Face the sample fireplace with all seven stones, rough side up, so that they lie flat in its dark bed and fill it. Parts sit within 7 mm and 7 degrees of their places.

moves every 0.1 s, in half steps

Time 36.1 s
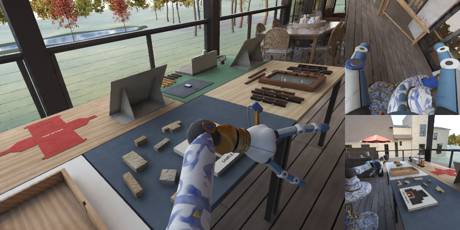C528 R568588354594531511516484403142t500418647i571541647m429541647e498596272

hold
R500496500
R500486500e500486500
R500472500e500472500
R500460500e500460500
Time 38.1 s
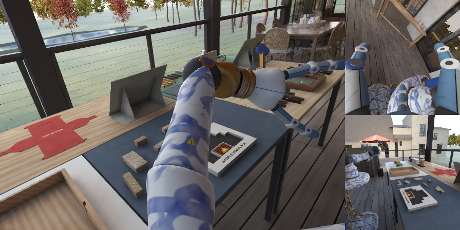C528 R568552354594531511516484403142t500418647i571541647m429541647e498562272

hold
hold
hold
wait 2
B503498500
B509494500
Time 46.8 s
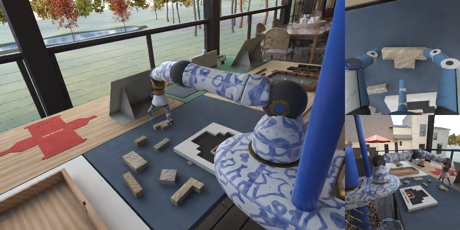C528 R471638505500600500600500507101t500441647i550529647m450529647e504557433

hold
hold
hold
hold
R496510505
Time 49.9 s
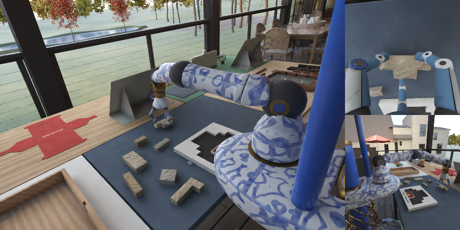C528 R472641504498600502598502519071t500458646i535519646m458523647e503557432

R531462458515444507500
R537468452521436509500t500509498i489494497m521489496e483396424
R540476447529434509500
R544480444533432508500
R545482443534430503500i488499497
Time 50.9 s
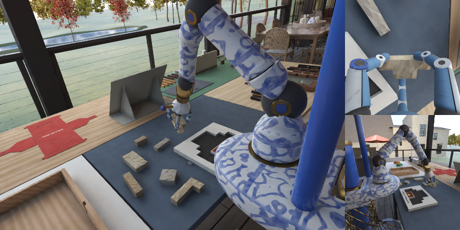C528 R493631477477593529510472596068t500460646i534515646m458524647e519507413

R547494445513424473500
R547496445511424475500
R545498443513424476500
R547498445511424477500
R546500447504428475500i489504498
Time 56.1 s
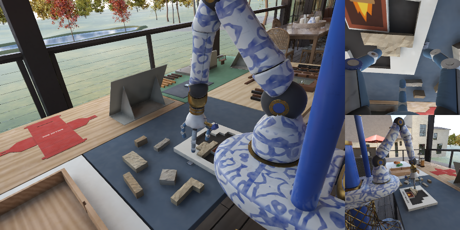C528 R508634439489599510405493468100t500442647i550529647m450529647e531497408

R430490501522488524500
R421490503521486522500
R406492503514484517500
R396494503507482510500
R392498503502482506500
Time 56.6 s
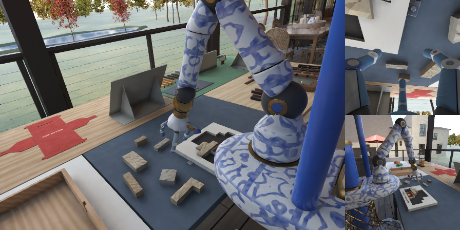C528 R484632440473594520413485454100t500442647i550529647m450529647e530498411

R392500503502482503500
R396502506498484497500
R399504503495484489500e410546426
R406504503489486481500
R417504505486486473500
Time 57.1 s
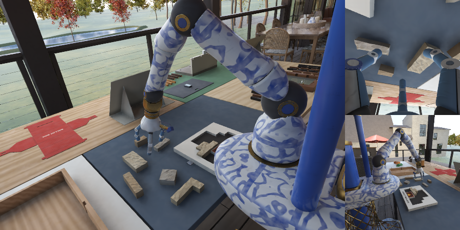C528 R458633441481598510419490442100t500442647i550529647m450529647e509509397

R423508506485488469500
R426512506486488470500
R434520503490490480500
R448524503495492489500
R471516501
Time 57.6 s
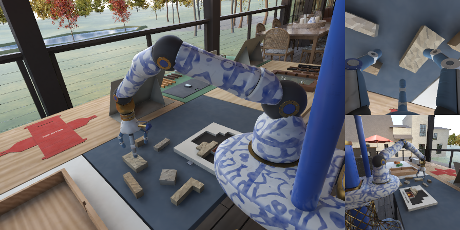C528 R442638441501600500424501435101t500442647i550529647m449529647e494531396

hold
R500500500
hold
hold
B496505500
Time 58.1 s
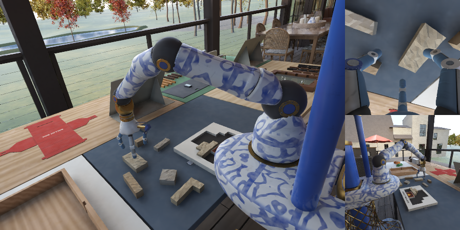C528 R441638442500600500424500435101t500442647i550529647m449529647e493532397

B489512500
B483519500
B482521500
B484519500
B490512500
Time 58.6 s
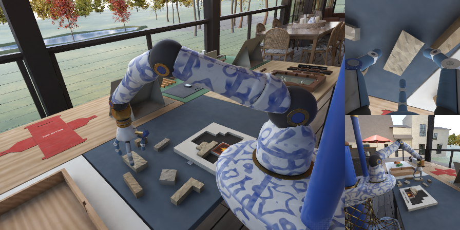C528 R440638429500600500424500435101t500442647i550529647m449529647e493532385

hold
hold
R500500503
hold
hold
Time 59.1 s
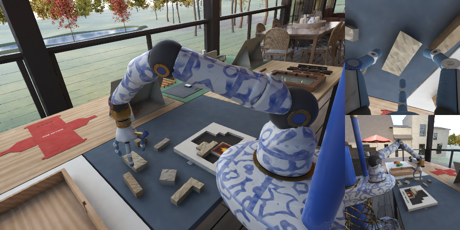C528 R440638429500600500424500435101t500442647i550529647m449529647e493532384

hold
R500508500500498500500
R498518501498496501500t500505500i498499500m502499500
R498528501t500507500i496498500m504498500
R500532500t500506500
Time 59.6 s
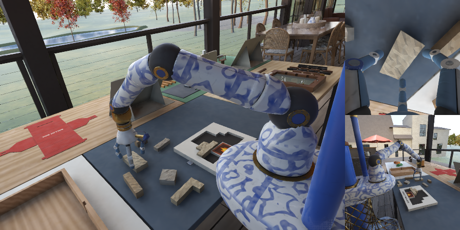C528 R440643429500600499425500434094t500447647i548528647m452528647e492534385

R500524500t500502500i496498500m504498500
R500512500i496497500m504498500
Ri496497500m504497500
Rt500503500i496497500m504497500
Rt500504500i496497500m499500500
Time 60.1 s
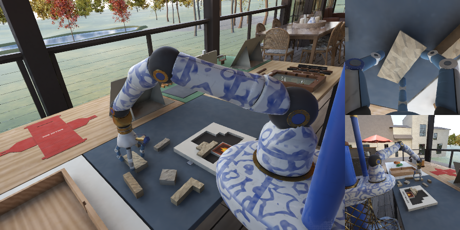C528 R440645429500600499425499434086t500449647i544526647m456526647e491536386

Rt500505500i496497500
Rt500505500i496497500
Rt500505500i501500500
Rt500501500i499499500m500499500
Rt500505499i493495499m507495499
Rt500509499i486491498m513492499
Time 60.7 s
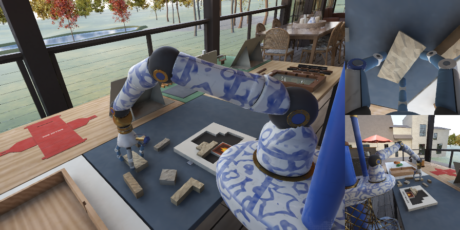C528 R440645429500600499425499434082t500454647i542525647m456526647e491536386

Rt500513498i483489497m516490498
Ri488491497m512492498
Rt500518497i490489498m510490498
Ri492488497m506490498
Rt500516497i493487498m505489498
Ri494486497
hold
R501498502i495485497m504488498
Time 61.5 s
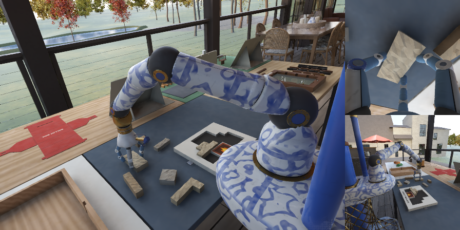C528 R440645429500600500425500434069t500454647i533523646m465524646e491536386

R503488500
R508476504501504502500
R525464511503514505500i495486498m503489499
R546458519505526511500
R562462525510534520500i496486498m501489499
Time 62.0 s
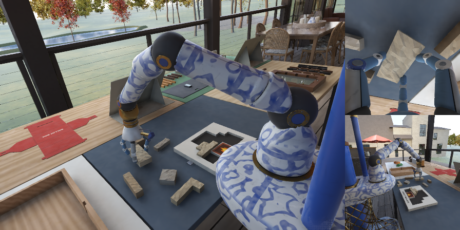C528 R447638432493600503417496444070t500453647i533521646m465522646e495528385

R571470528513538528500
R577476529513540532500e562422515
R580478529512540531500t500518497m501488499
R586480534509544523500
R592480540502548516500
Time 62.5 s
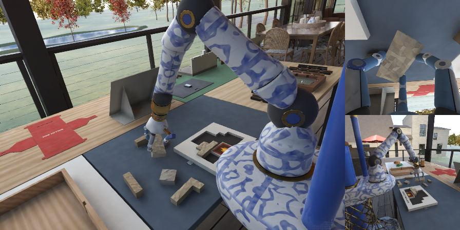C528 R468633441472594520405476479070t500452647i533521646m464521647e513508392

R592484540497550510500
R592486540492550506500
R594490539491550504500
R593492541490550503500
R591496541484550494500
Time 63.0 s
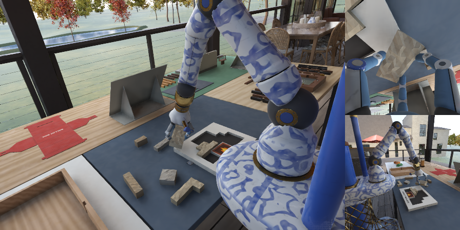C528 R493630452478594524408471526070t500452647i533521646m464521647e527501401

R587498539477548489500
R578498537471546484500
R575500540469542480500e445546505
R573506537472540481500e455550523
R568512533477538485500e471548535
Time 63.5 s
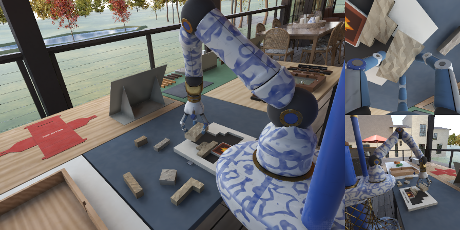C528 R514631461497600504424495565070t500452647i533521646m464521647e516510400

R552518524486530490500e484538536
R533522516494518495500e493526527
R517516507500508497500e498514514
Re500504503
hold
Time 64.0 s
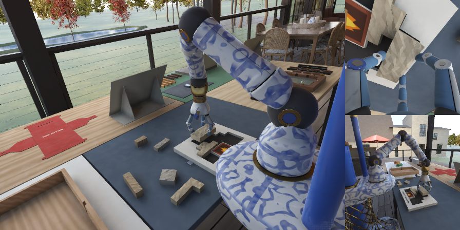C528 R520635464500600500432500574070t500452647i533521646m464521647e514516407

R499496498500500500500
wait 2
R500498500
R500502503498500501500
R500506503
R498506501
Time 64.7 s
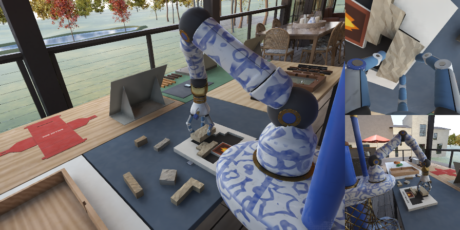C528 R520636464500600499432500574070t500452647i533521646m464521647e514516408

R499506498
R500506497
R502508499
R501506502
R500506500
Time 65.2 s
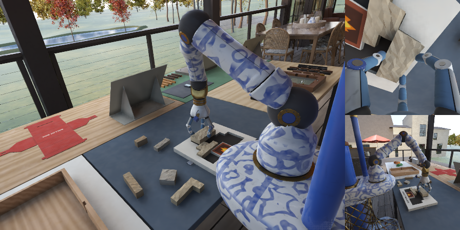C528 R520639464500600499432500574070t500452647i533521646m464521647e513518409

R500506500
R502508499
R500508500
R499506498
R500506500
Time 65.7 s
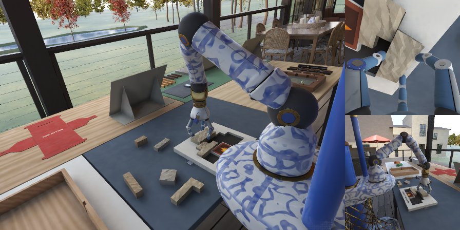C528 R520641464500600499432500574070t500452647i533521646m464521647e513519410

R502504499
hold
R500498500
hold
hold
R502500499t500510498i498495499m501496499
